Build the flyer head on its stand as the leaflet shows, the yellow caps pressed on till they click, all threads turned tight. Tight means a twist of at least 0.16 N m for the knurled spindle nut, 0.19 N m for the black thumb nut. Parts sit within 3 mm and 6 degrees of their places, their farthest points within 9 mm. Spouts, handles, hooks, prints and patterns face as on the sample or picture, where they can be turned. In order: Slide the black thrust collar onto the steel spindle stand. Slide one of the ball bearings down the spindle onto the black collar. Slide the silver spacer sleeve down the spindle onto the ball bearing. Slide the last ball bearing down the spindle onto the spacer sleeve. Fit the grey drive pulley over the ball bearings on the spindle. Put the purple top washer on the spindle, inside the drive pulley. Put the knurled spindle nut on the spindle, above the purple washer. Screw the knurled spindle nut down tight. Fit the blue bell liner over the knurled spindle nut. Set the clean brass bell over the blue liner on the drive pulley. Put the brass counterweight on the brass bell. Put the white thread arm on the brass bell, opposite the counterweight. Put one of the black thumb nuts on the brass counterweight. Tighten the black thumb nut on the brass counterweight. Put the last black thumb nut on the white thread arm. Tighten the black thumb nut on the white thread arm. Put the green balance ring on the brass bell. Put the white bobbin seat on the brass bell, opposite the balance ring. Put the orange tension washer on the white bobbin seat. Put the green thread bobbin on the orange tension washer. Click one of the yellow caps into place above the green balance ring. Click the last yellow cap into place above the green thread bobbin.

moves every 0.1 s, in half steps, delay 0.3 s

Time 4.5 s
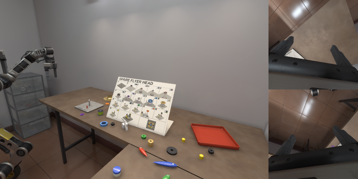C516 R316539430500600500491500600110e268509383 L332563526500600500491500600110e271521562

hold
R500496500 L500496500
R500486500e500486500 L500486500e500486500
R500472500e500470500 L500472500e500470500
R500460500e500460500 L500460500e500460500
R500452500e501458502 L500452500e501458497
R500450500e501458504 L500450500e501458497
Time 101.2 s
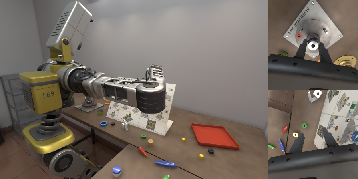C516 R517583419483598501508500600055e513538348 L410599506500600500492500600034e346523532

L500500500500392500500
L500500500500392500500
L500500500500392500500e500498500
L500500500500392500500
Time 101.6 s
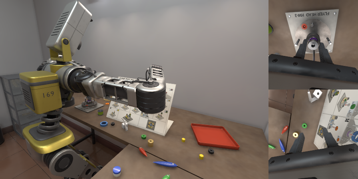C516 R517583419483598501508500600055e513537348 L410599506500600500423500563034e347522532

L500500500500394500500
L500500500500392500500e502498499
L500500500500392500500
L500500500500392500500
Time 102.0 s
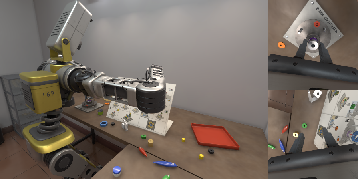C516 R517583419483598501508500600055e513537348 L411599506500600500401500487034e347523532

L500500500500392500500e500498500
L500500500500392500500
L500500500500394500500
L500500500500392500500e497496499
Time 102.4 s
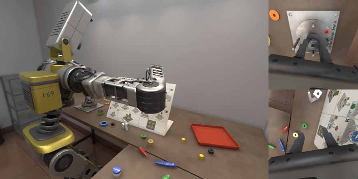C516 R517583419483598501508500600055e513537348 L410599506500600500442500419034e347522532

L500500500500392500500
L500500500502392499500
L500500500500392500500
L500500500500394500500e504500501
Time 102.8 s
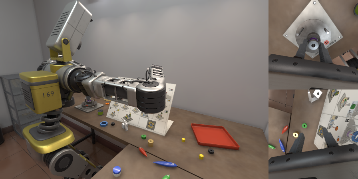C516 R517583419483598501508501600055e513538348 L410599506500600500519500402034e347522532

L500500500500394500500
L499500498500392500500e502496499
L500500500500392500500
L500500500500392500500
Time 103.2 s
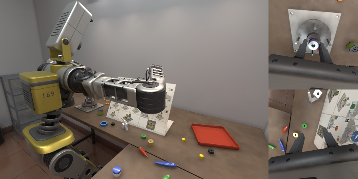C516 R517583419483598501508500600055e513537348 L410599506500600500584500446034e346523532

L500500500500392500500e500498500
L500500500500396500500
L500500500500410500500
L500500500500430500500e500498500
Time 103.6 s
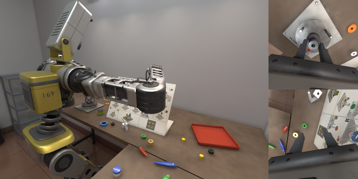C516 R517583419483598501508500600055e513538348 L410599506500600500597500525034e347522532

L500500500500462500500
L500500500500488500500
hold
L500500500500500500466
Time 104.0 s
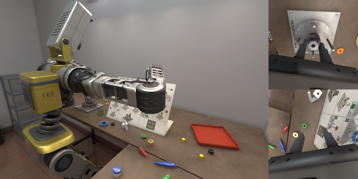C516 R517583419483598501508500600055e513538348 L410599506500600500566500575034e347522532

hold
hold
hold
hold
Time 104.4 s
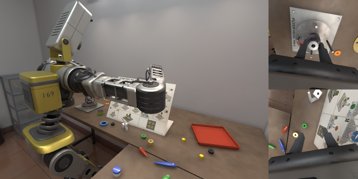C516 R517583419483598501508500600055e513538348 L410599506500600500564500577028e347522532

hold
L499500498500528500500
L499500498500558500500
L499500498500582500500e502498499
L499500498500600500500
L499500498500608500500
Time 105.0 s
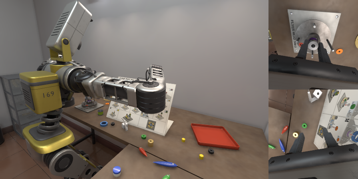C516 R517583419483598501508500600055e513538348 L410599506500600500578500562028e346523532

L499500498500608500500e502498499
L499500498500608500500
L499500498500608500500
L499500498500610500500e502502499
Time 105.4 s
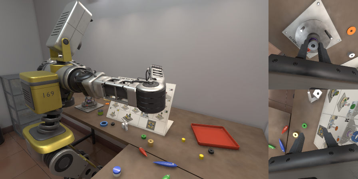C516 R517583419483598501508501600055e513537348 L411599506500600500599500490028e347522532

L497500499500610500500
L497500499500608500500e497498499
L497500499501608502500
L497500499501610502500
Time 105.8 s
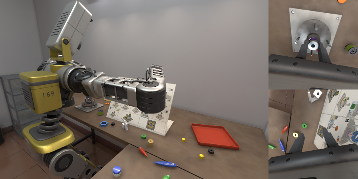C516 R517583419483598501508501600055e513537348 L411599506500600500560500420028e346523532

L497500499500610500500e497498499
L498500501500608500500
L498500501501608502500
L498500501500608500500e502498499
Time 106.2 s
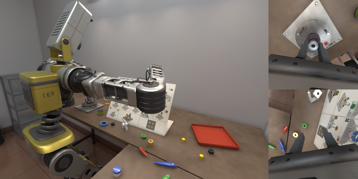C516 R517583419483598501508500600055e513538348 L411599506500600500483500401028e346522532

L498500501500608500500
L498500501502608499500
L498500501502608499500e497498499
L498500501500608500500
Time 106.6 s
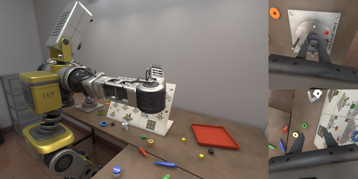C516 R517583419483598501508500600055e513537348 L411599506500600500417500445028e347522532

L498500501500608500500
L498500501502608499500e502498499
L500500500502608499500
L500500500500608500500
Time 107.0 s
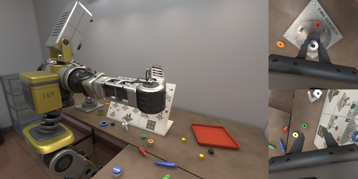C516 R517583419483598501508500600055e513538348 L411599506500600499403500523028e346523532

L500500500500608500500e500500500
L500500500500608500500
L500500500500606500500
L500500500500590500500e502498499
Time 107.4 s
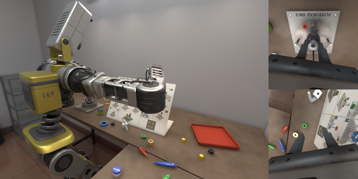C516 R517583419483598501508500600055e513537348 L410599506500600500450500587028e346523532

L500500500500568500500
L500500500500538500500
L500500500500514500500
hold
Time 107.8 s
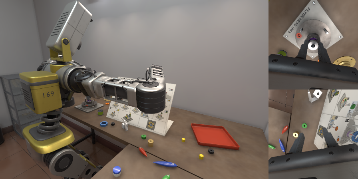C516 R517583419483598501508501600055e513538348 L410599506500600500515500599028e347522532

hold
L500500500500500500510
L500500500500500500506
hold
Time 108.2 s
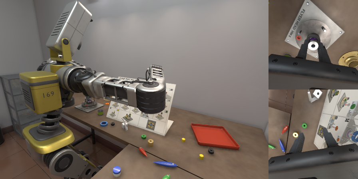C516 R517583419483598501508500600055e513538348 L410599506500600500521500598028e347523532

hold
L500500500500494500500
L500500500500472500500
L500500500500446500500
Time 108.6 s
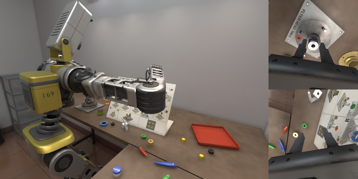C516 R517583419483598501508500600055e513538348 L410599506500600500521500598038e347523532

L500500500500420500500e502496499
L500500500500402500500
L500500500500394500500
L500500500500392500500e500498500
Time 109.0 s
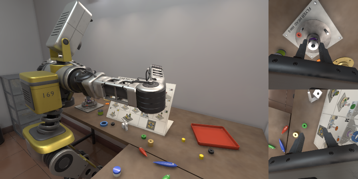C516 R517583419483598501508500600055e513538348 L410599506500600500483500598034e347523532

L500500500500392500500
L500500500500392500500
L500500500500392500500e500500500
L500500500500392500500
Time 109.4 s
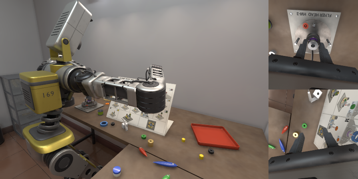C516 R517583419483598501508500600055e513537348 L410599506500600500417500555034e347522532

L500500500500392500500
L500500500500392500500e500498500
L500502500500394500500
L500500500500394500500
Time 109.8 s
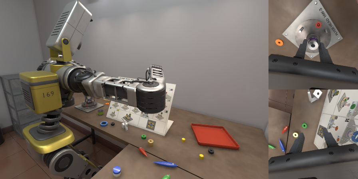C516 R517583419483598501508500600055e513537348 L410599506500600500403500477034e346523532

L500500500500392500500e502498499
L500500500500392500500
L500500500500392500500
L500500500500392500500e502498499
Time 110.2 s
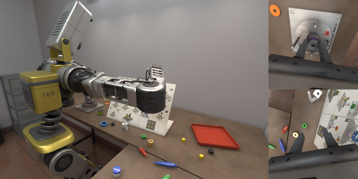C516 R517583419483598501508500600055e513537348 L410599506500600500450500414034e347523532

L500500500500392500500
L500500500500392500500
L500500500500392500500e502500499
L500500500500392500500
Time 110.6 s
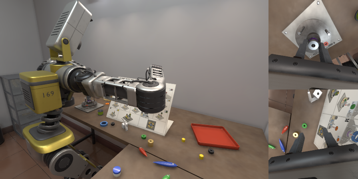C516 R517583419483598501508500600055e513537348 L410599506500600500529500404034e347523532

L500500500500394500500
L500500500500394500500e504498499
L500500500500392500500
L500500500500392500500
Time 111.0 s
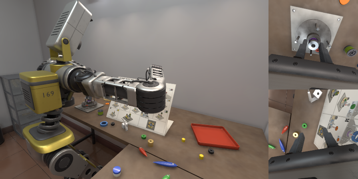C516 R517583419483598501508500600055e513537348 L410599506500600500589500455034e346523532

L500500500500392500500e502496499
L500500500500396500500
L499500498500410500500
L500500500500430500500
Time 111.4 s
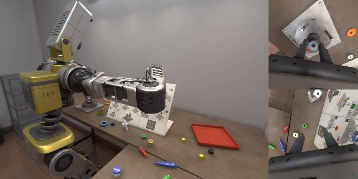C516 R517583419483598501508500600055e513537348 L410599506500600500594500535034e346523532

L500500500500462500500
hold
L500500500500498500500
L500500500500500500466
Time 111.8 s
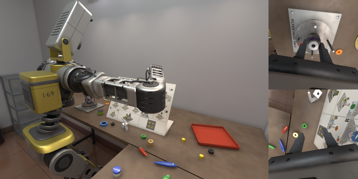C516 R517583419483598501508500600055e513537348 L410599506500600500565500576034e346523532

hold
hold
hold
hold
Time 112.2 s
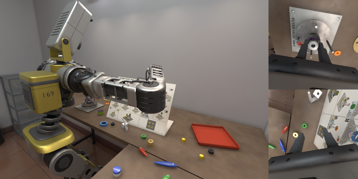C516 R517583419483598501508500600055e513537348 L411599506500600500564499577028e346523532

hold
L499500498498528501500
L499500498498558501500e504494499
L499500498500582500500
L499500498501598502500
L499500498501606502500
L499500498500608500500e504500499
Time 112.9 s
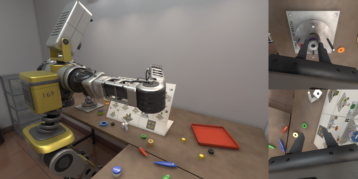C516 R517583419483598501508500600055e513537348 L411599506500600500583500555028e347522532

L499500498498608501500
L499500498500608500500e504498499
L497500499500608500500
L497500499501608502500
